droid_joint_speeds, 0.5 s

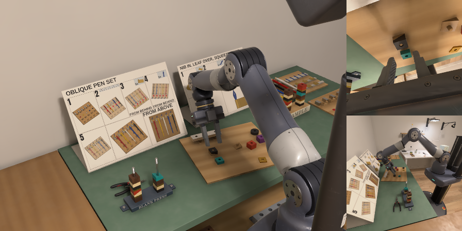R joints 16 65 50 1 96 3, 533 -133 63, -50 17 -85, -33 -94 0, 36. Torso joints 531. Base. Camera -283 668 876, 68 -52 -52, -63 -78 -4

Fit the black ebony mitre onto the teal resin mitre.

[0.00, 0.07, 0.00, 0.00, -0.07, 0.00, 0.67, 0.000, 0.000, 0.000, 0.000]
